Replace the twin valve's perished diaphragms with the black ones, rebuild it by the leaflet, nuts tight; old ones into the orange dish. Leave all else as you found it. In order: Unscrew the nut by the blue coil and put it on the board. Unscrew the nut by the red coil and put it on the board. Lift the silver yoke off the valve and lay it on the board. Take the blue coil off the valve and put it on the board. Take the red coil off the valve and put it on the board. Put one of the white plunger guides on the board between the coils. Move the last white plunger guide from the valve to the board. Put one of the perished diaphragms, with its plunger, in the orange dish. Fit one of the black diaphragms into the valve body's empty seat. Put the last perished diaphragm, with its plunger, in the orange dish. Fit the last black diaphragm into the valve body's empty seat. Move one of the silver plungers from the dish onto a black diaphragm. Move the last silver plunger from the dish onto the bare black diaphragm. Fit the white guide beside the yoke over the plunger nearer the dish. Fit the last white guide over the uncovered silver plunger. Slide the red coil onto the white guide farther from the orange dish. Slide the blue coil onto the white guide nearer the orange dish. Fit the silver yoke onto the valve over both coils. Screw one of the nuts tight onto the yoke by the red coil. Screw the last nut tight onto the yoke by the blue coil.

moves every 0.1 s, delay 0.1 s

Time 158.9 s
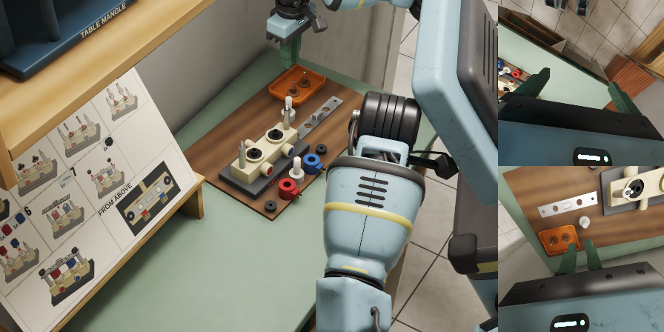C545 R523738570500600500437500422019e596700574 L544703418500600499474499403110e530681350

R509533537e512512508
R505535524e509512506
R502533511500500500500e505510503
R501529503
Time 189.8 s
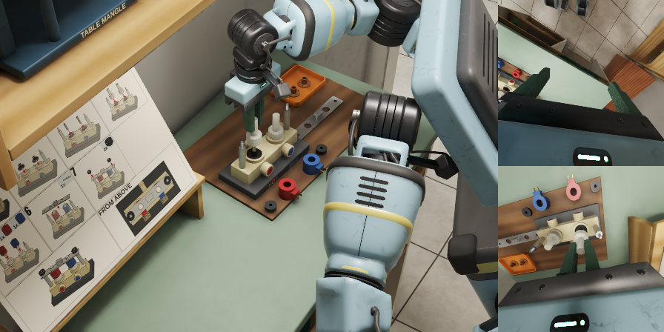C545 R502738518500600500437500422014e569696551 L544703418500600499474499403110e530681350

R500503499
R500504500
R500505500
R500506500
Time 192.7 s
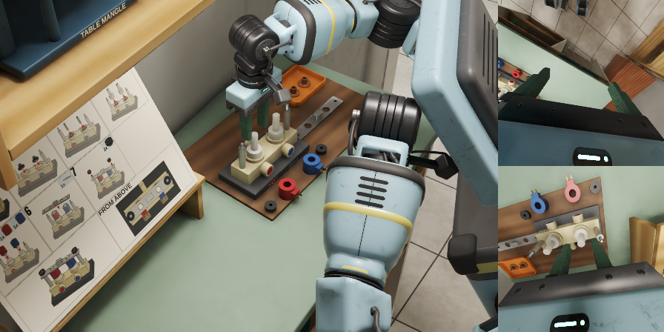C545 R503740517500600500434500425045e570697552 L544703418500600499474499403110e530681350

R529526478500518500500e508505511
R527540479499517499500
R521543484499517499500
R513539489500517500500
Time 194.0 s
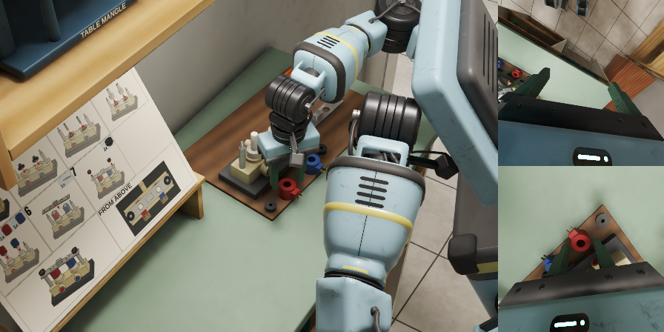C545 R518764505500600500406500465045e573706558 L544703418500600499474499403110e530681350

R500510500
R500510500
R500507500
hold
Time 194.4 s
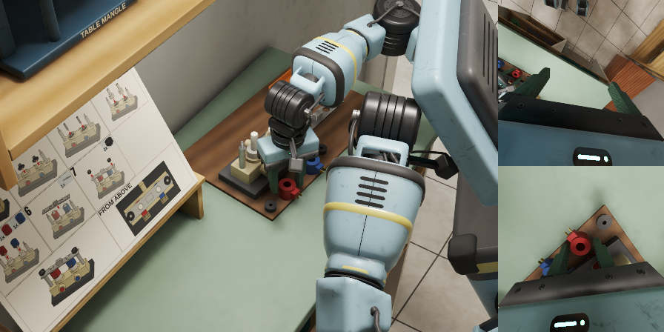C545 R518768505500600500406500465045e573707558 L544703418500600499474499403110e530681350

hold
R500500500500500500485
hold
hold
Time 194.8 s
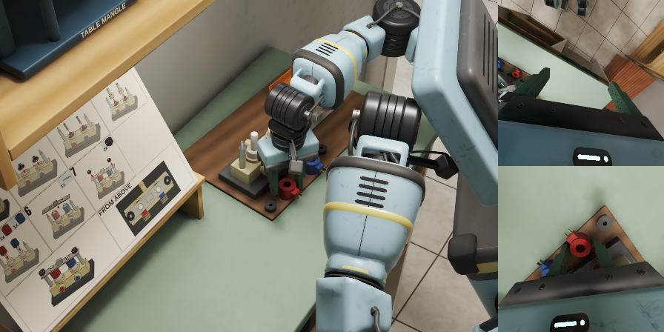C545 R518769505500600500406500465037e573708558 L544703418500600499474499403110e530681350

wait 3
R500498500
R500495500
R500485500e500490498
R499475500e501485498 Le501498499
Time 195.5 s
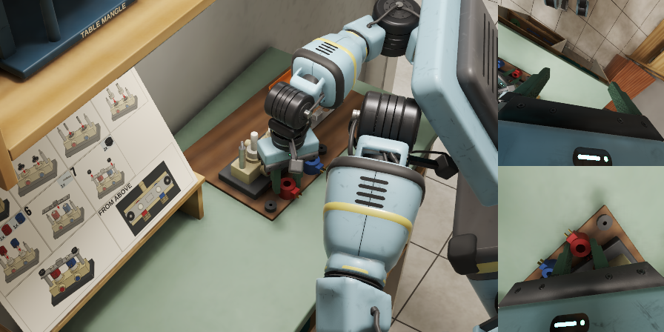C545 R518768505500600500406500465033e573707558 L544703418500600499474499403110e530681350

R496463502e502480497
R495456505
R489448509
R484450513
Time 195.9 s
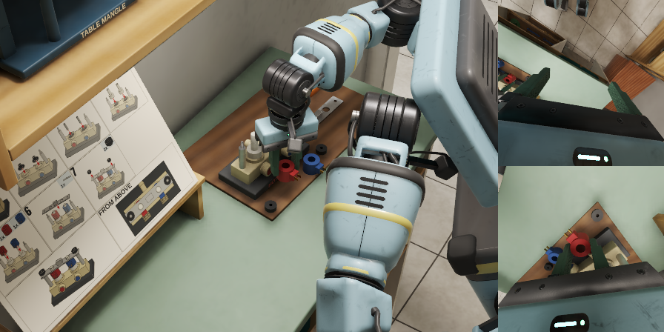C545 R517753506500600499406500465033e574700557 L544703418500600499474499403110e530681350

R477459519501500499500
R471469524
R472487523
R478503518
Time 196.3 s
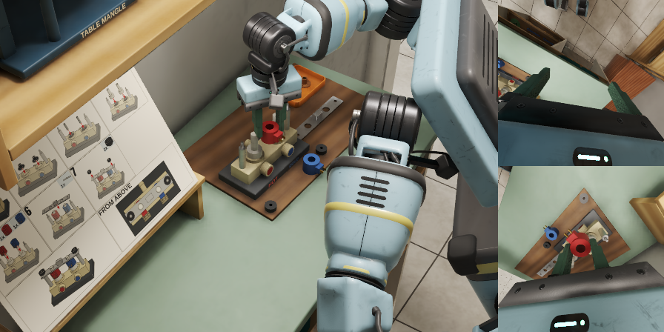C545 R508735514501600500406501465033e572693552 L544703418500600499474499403110e530681350

R489510510
R496509503
R500506500500499501500
R500504500
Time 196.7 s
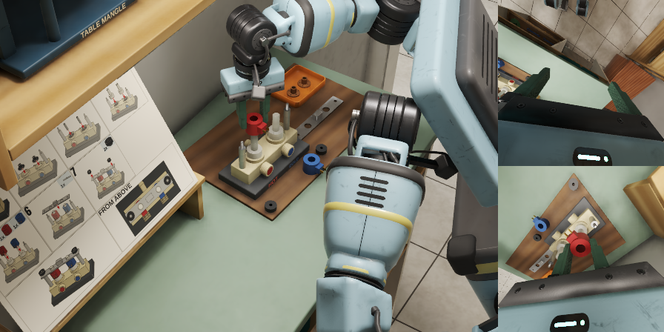C545 R502737519501600500406501465033e569695551 L544703418500600499474499403110e530681350

R500502500
hold
hold
hold
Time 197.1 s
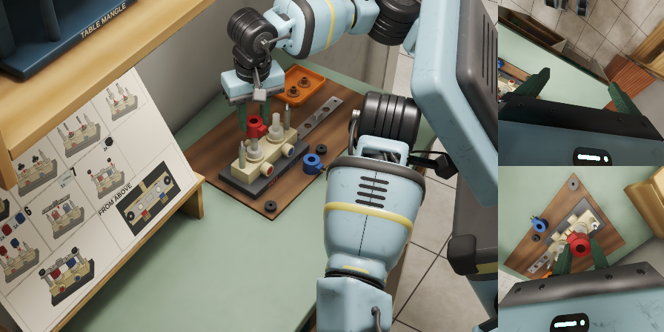C545 R502738519501600500407500464033e570696551 L544703418500600499474499403110e530681350

hold
R501501500
R501503500
R500504500
R500504500
R500505500
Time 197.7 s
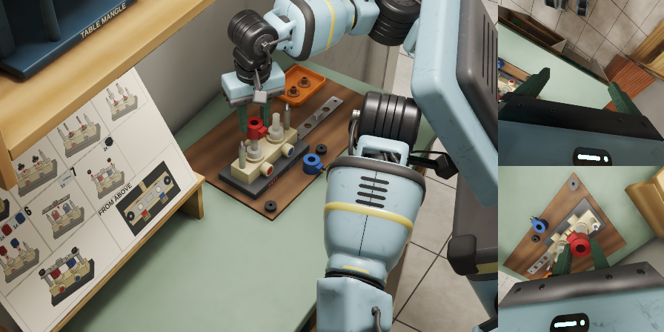C545 R502739519501600500407501464033e570696551 L544703418500600499474499403110e530681350

R500506500
R500505500
R500505500
R500505500e501499501
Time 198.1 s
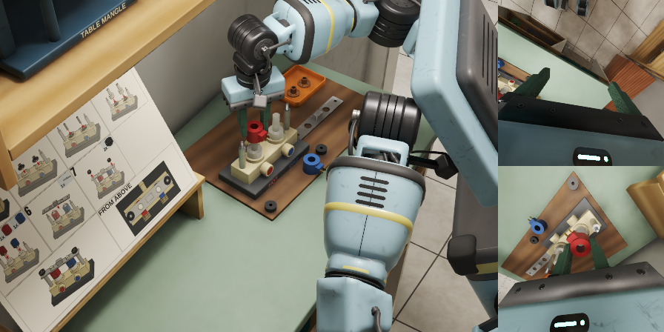C545 R502742519501600500407500464033e570697552 L544703418500600499474499403110e530681350

R500506500
R500505500
R500507501
R500505501
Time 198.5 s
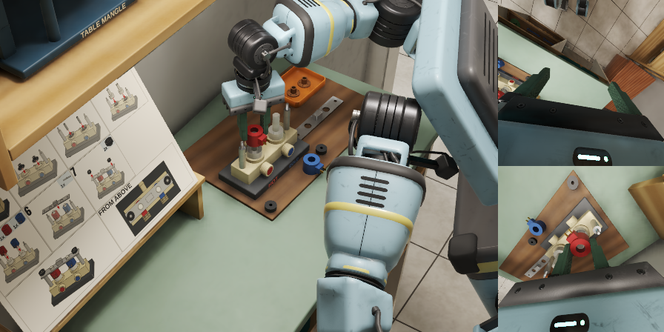C545 R502744519501600500407500464033e570698552 L544703418500600499474499403110e530681350

R500505500
R500505500
R500506500
R500506500
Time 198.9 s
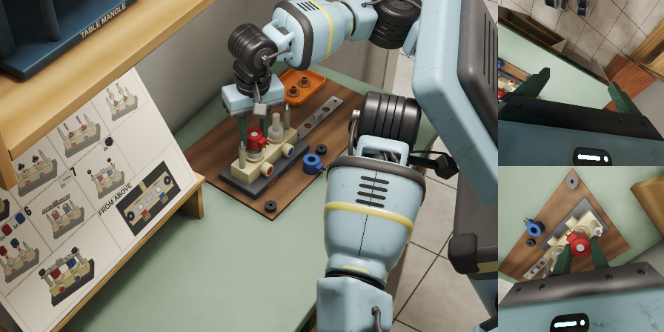C545 R502747519501600500407501464033e570699553 L544703418500600499474499403110e530681350

R500505500
R500505500
R500504500
hold
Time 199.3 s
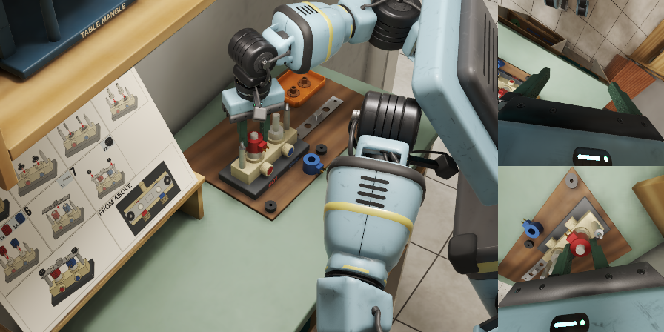C545 R502749519501600500407501464033e570700553 L544703418500600499474499403110e530681350

R500501500
hold
hold
R500501500500500500512
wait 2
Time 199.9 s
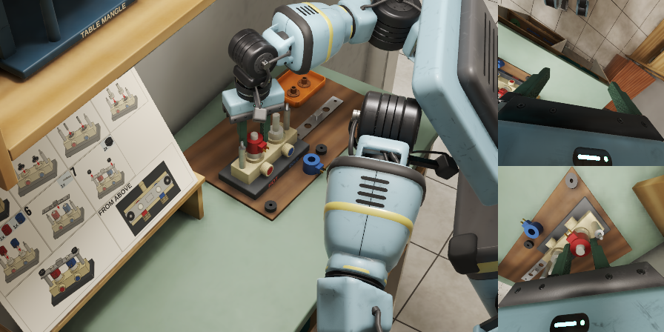C545 R502749519500600500407500464042e570700553 L544703418500600499474499403110e530681350

hold
R500499500
R500496500
R500492500
R500488500
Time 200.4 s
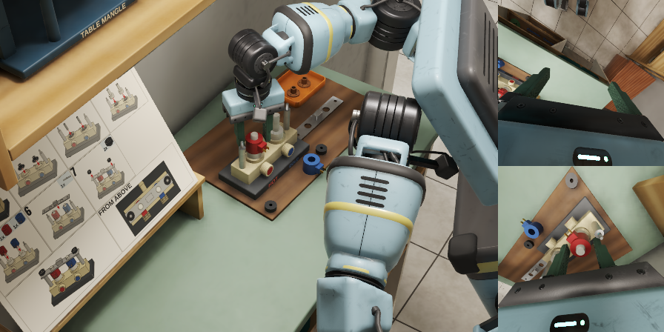C545 R502749519500600500407500464045e570700553 L544703418500600499474499403110e530681350

R500484500
R500479500
R502480500500496500500
R506487500500490500500
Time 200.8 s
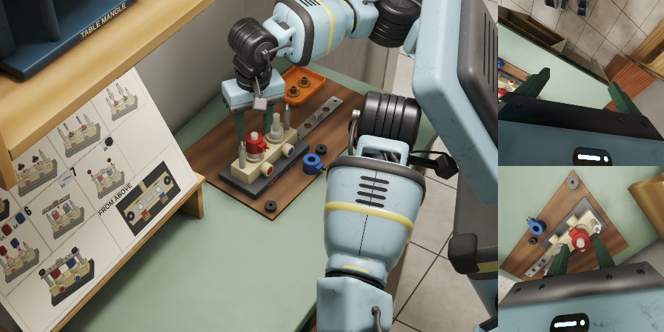C545 R502742519500600500407500464045e570697552 L544703418500600499474499403110e530681350

R511493502500485500500
R514495503500483500500
R518496503500482500500
R520497502500483500500e514497513
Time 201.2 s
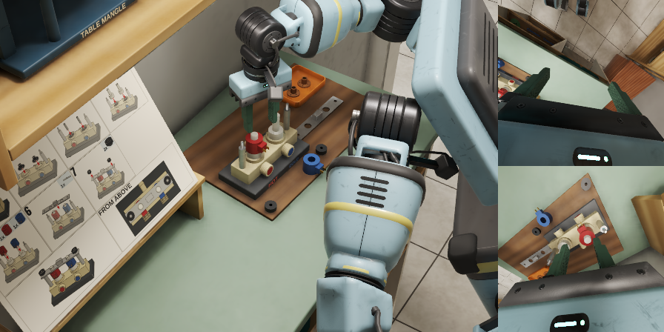C545 R506738519500600500416500446045e572696555 L544703418500600499474499403110e530681350

R523498503500483500500
R524499503500483499500
R524500503500483499500
R524503503500483500500
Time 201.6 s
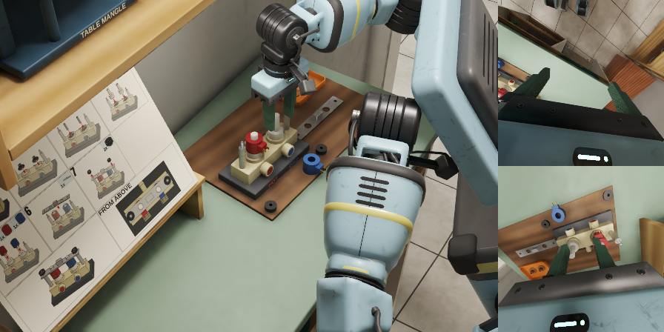C545 R516737520500600500432500426045e579695561 L544703418500600499474499403110e530681350

R523505504500483500500
R522506503500482499500
R520507502500483499500
R516509502500483500500
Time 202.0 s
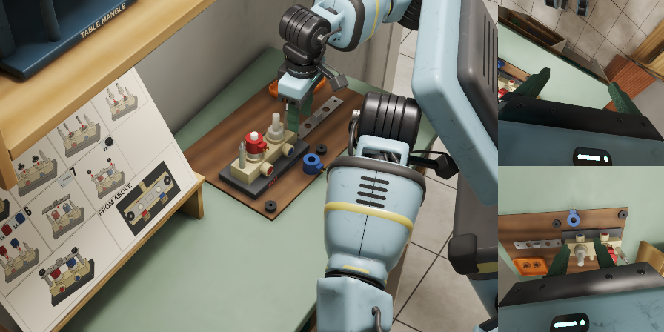C545 R526738522500600500454500411045e585698567 L544703418500600499474499403110e530681350

R512511502499483500500
R507512501499483499500e506504505
R503516500500487499500
R501524500500494500500
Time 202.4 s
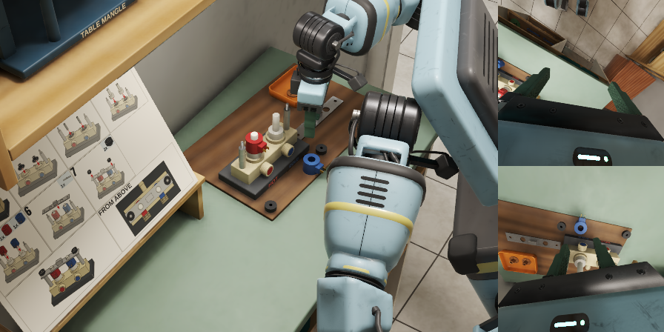C545 R531744522500600500481500402045e589701570 L544703418500600499474499403110e530681350

R501531500
R500531500
R500529500
R500525500
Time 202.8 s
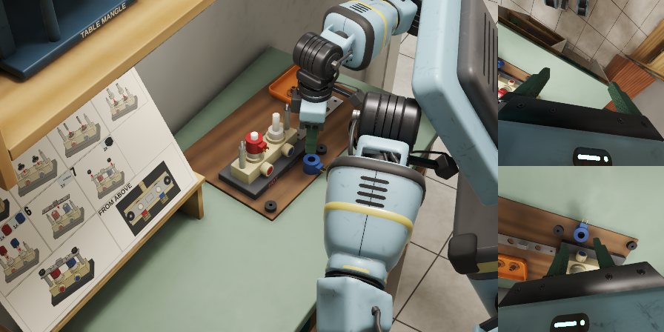C545 R531755522501600500484500401045e590706571 L544703418500600499474499403110e530681350

R500519500
R500512500
R500507500
hold
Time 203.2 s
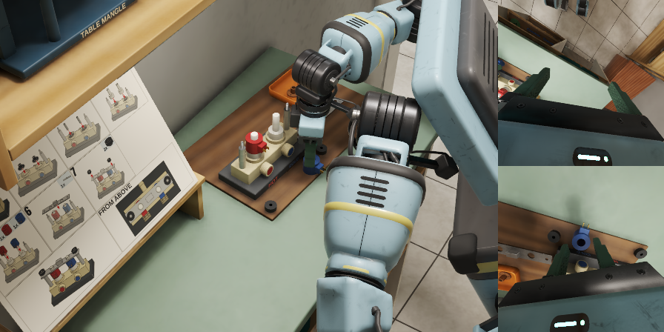C545 R531764522501600500484500401045e589710572 L544703418500600499474499403110e530681350

hold
hold
R500501500
R500503500
R500507500
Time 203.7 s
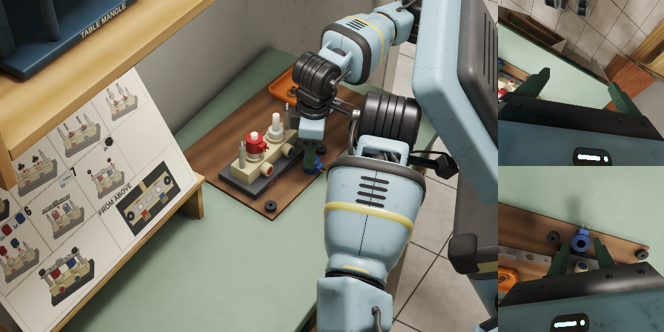C545 R531765522500600500484500401045e589710572 L544703418500600499474499403110e530681350

R500510500
R500509500
R500506500e500499500
R500503500
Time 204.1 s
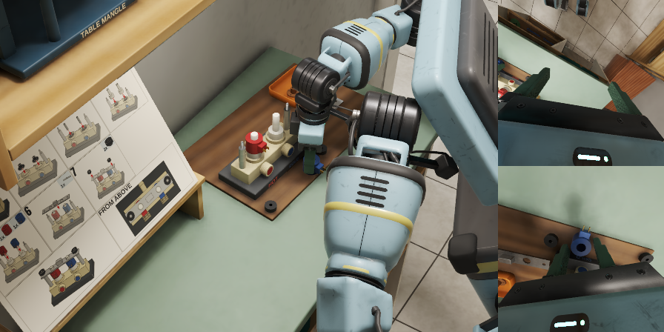C545 R531768522501600500484500401045e589712572 L544703418500600499474499403110e530681350

hold
hold
R500500500500500500485
hold
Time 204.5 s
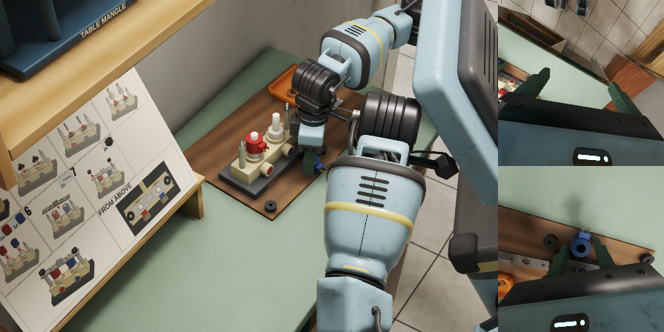C545 R531769522500600500484500401045e589711572 L544703418500600499474499403110e530681350

hold
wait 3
R500498500
R500494500
R499485500
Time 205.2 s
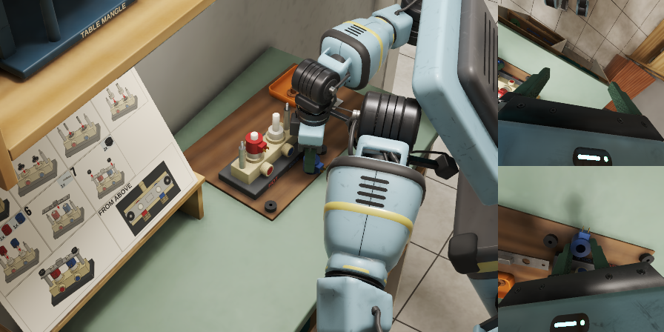C545 R531768522500600500484500401033e589711572 L544703418500600499474499403110e530681350

R499475500
R497463501
R494454503
R489450506e496476493
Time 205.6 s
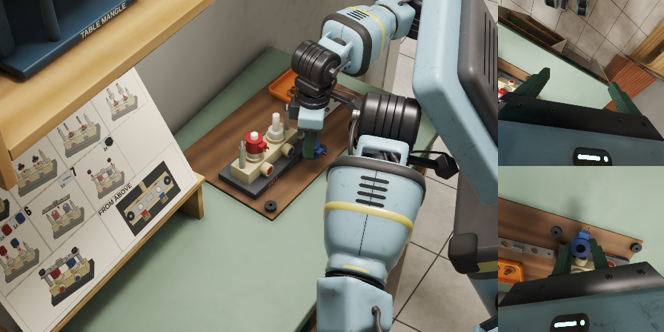C545 R530753523500600500484500401033e589705571 L544703418500600499474499403110e530681350

R483451509
R474458514
R467469517
R469487516501501500500
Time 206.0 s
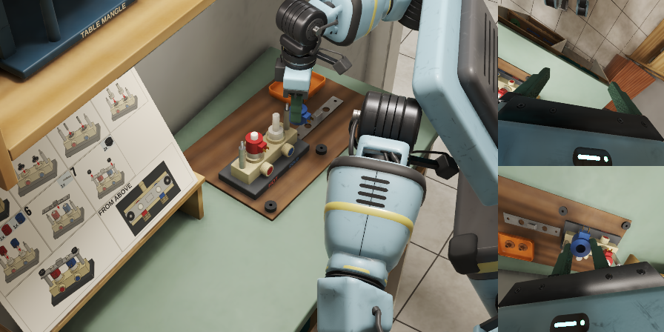C545 R522736528500600499484500401033e586698567 L544703417500600499474499403110e530681350

R475503513
R486510508
R495509503
R500506500
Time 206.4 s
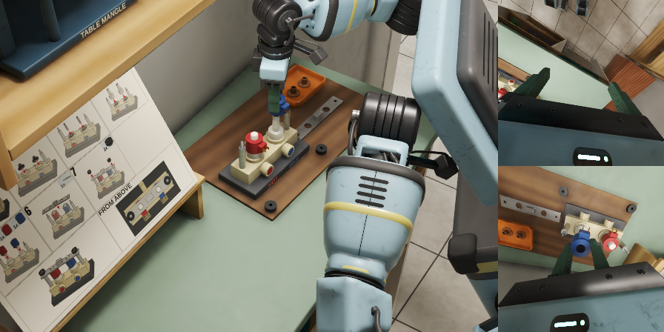C545 R513736532501600500483500401033e581698563 L544703418500600499474499403110e530681350

R500504500
R500502500
hold
hold
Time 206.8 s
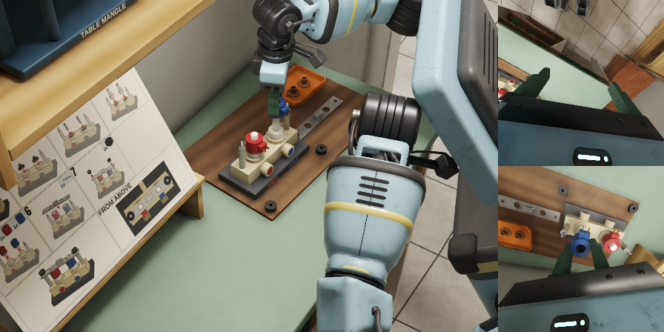C545 R513738532500600500483501401033e581699563 L544703418500600499474499403110e530681350

hold
R500501500
R500502499
R500504499
R500504500
R500505500
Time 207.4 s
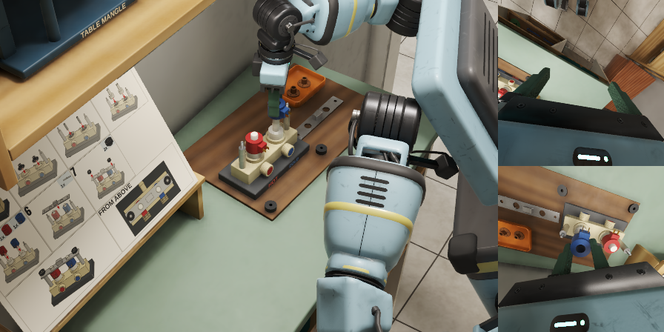C545 R513739532500600500483500401033e581699564 L544703418500600499474499403110e530681350

R500505500
R500506500
R500506500
R500506500
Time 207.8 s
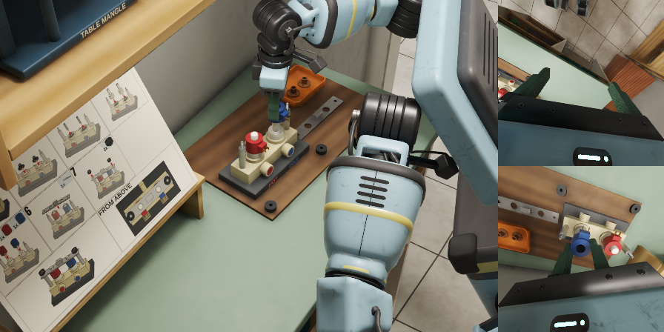C545 R513741532500600500483501401033e581701564 L544703418500600499474499403110e530681350

R500505500
R500505500
R500505500
R500506500
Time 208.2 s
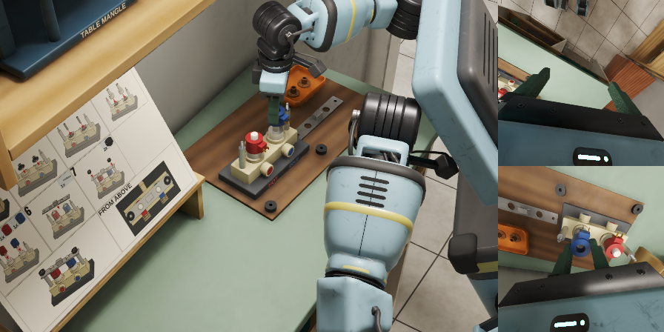C545 R513744532500600500483501401033e581702564 L544703418500600499474499403110e530681350

R500506500
R500505500
R500505500
R500506500499500500500e502498501
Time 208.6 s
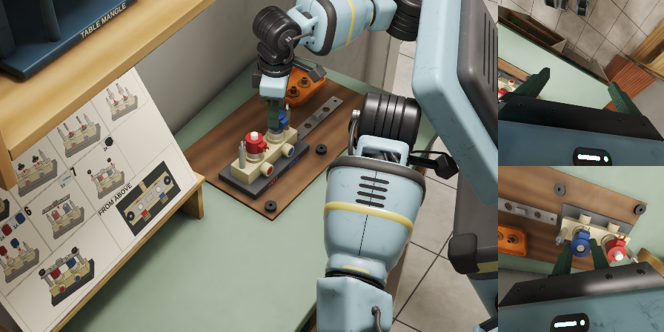C545 R513746532500600501483501401033e581703565 L544703418500600499474499403110e530681350

R500506500e502498501
R500504500e499502500
R500504499
R500503500
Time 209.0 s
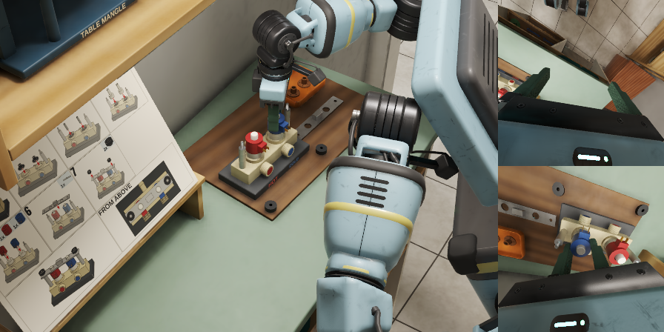C545 R513749532501600500483500401033e581703565 L544703418500600499474499403110e530681350

hold
R500501500
hold
R500501500500500500512
hold
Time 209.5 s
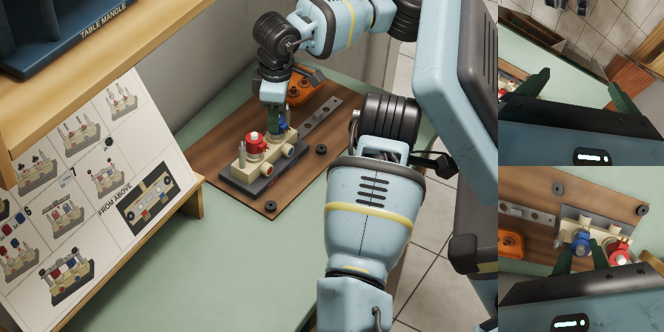C545 R513749532500600500483500401033e581704565 L544703418500600499474499403110e530681350

hold
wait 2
R500498500
R500495500
R500490500
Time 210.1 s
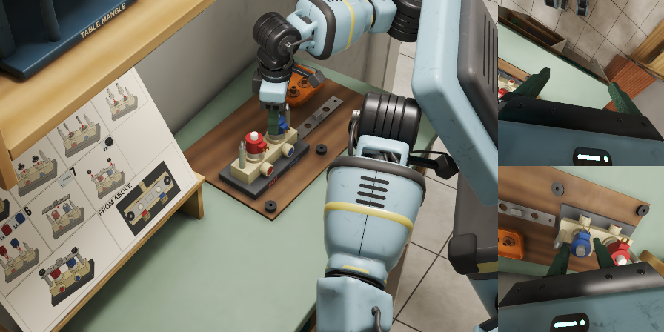C545 R513749532500600500483500401045e581704565 L544703418500600499474499403110e530681350

R500485500500500500486
R501477502501504500500
R504471506501508500500
R514472516500509500500
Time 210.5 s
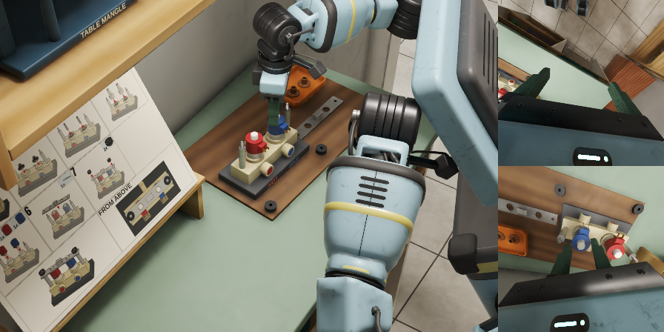C545 R513743532500600500481500402031e581701564 L544703418500600499474499403110e530681350

R522480527500510500500
R527496534500510500500
R528511535500510500500e534507522
R526523533500510499500e533511520
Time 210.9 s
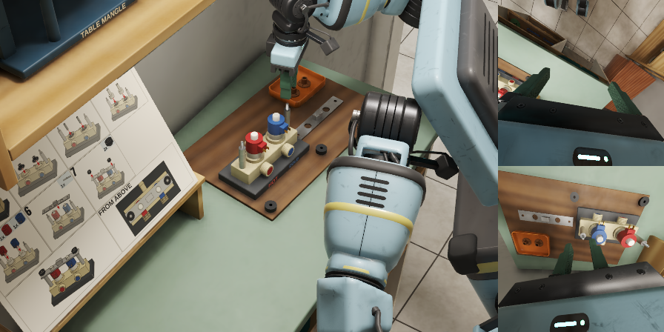C545 R522735542500600500467500406031e590699570 L544703418500600499474499403110e530681350

R524528530500509499500e533514518
R522534527500509500500
R520536524500510500500
R516538520500510500500
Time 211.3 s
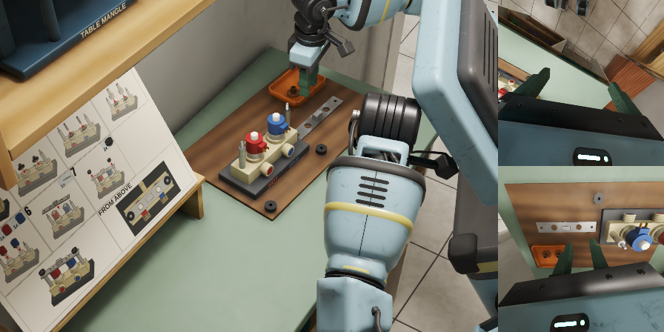C545 R532746556500600500453500412031e604705578 L544703418500600499474499403110e530681350

R512537514500509500500
R507532508500509500500
R503525504500509500500
R501517502500506500500
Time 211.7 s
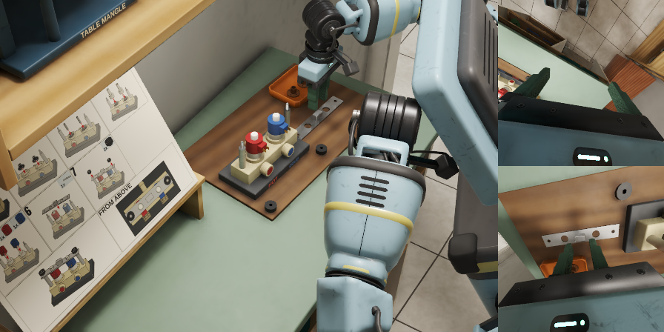C545 R538762562500600500441500419031e612711581 L544703418500600499474499403110e530681350

R500510500
R500504500
hold
hold
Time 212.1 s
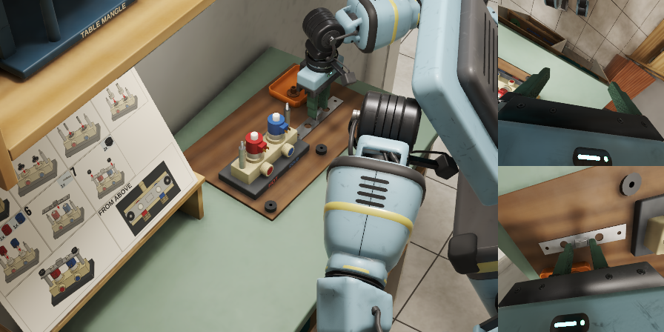C545 R538767563500600500437500422031e612713581 L544703418500600499474499403110e530681350

hold
R500501499
R499503499
R499506499
R500508500
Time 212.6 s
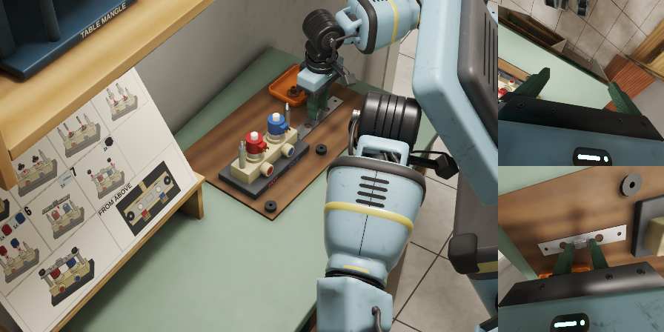C545 R538768562500600500437500422031e612713581 L544703418500600499474499403110e530681350

R501508500
R500506500
R500503500
hold
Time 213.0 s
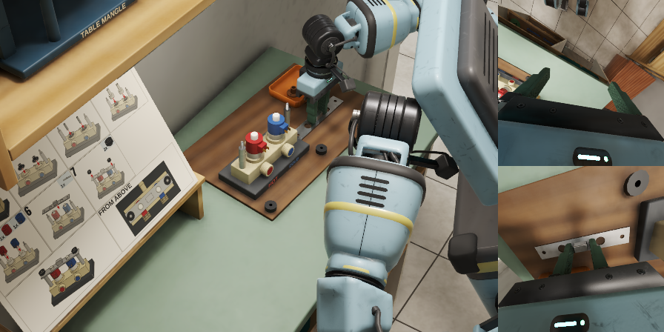C545 R538771562500600500437500422031e612714581 L544703418500600499474499403110e530681350

R500500500500500500487
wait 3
R500500500500500500494
hold
hold
R500496500
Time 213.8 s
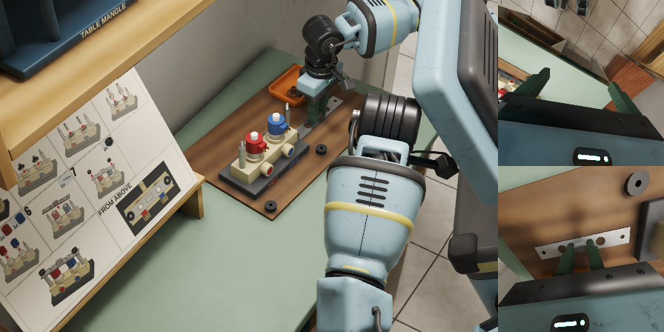C545 R538771562500600500437500422023e612714581 L544703418500600499474499403110e530681350

R500491500
R500482500e500491500
R500476500
R500471500
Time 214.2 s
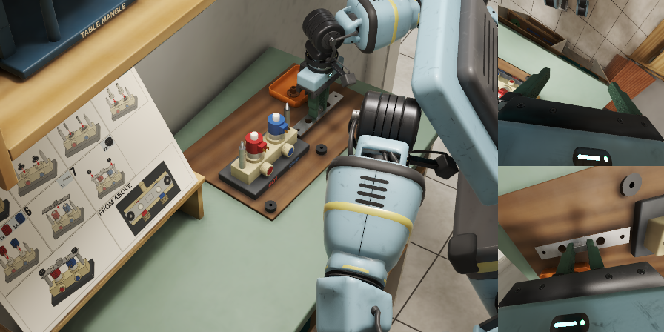C545 R538766562500600500437500422023e612713581 L544703418500600499474499403110e530681350

R500469500
R500469500
R500469500
R500469500
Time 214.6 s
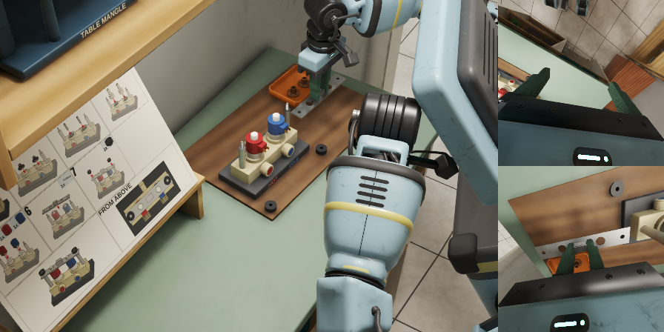C545 R538753562500600500437500422023e612709581 L544703418500600499474499403110e530681350

R499469500
R500470500
R498471498e494486496
R492478490
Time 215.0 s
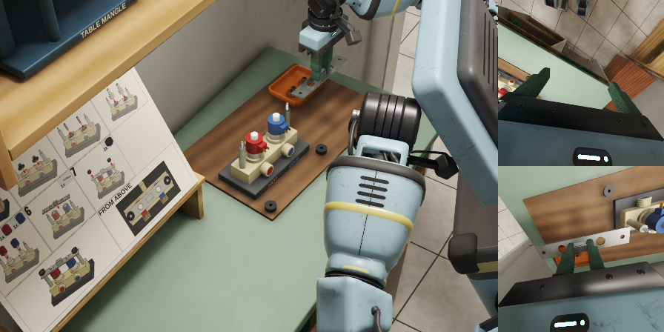C545 R538740562500600500437500422023e610705580 L544703418500600499474499403110e530681350

R483485479
R475493469
R469496462
R467498459
